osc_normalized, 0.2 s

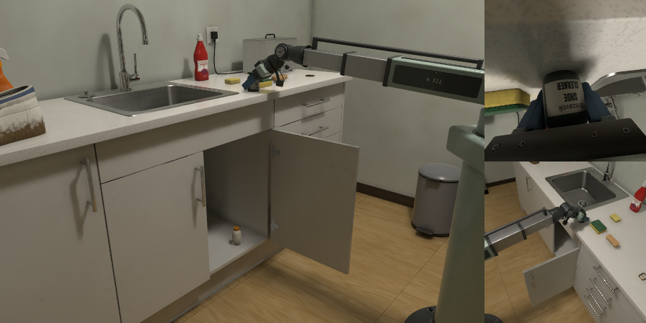R 777 -614 768, 64 -43 -64, 56 83 1, 54. Camera 859 1131 1051, -2 -94 -34, -100 3 -2

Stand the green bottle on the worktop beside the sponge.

[0.000, 0.000, 0.000, 0.000, 0.000, 0.000, -0.59]
